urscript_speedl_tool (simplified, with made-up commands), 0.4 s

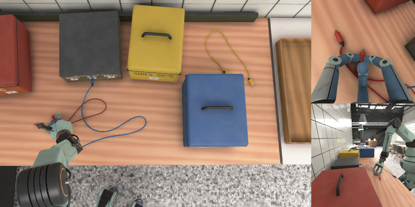R -421 1183 145, -46 71 53, 79 7 61, 15, tips 0 -17 142, 5 6 144, 18 -11 95. Base. Camera 1192, 1 98 18, 100 -2 0

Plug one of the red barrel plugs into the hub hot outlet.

speedl(in_tool([0.005, -0.002, -0.005, 0.00, 0.00, 0.00]), a=5)
rq_move(255)
set_thumb([0.000, 0.000, 0.000])
set_index([0.003, -0.001, 0.001])
set_middle([0.000, 0.000, 0.000])
set_base([0.000, 0.000, 0.000])
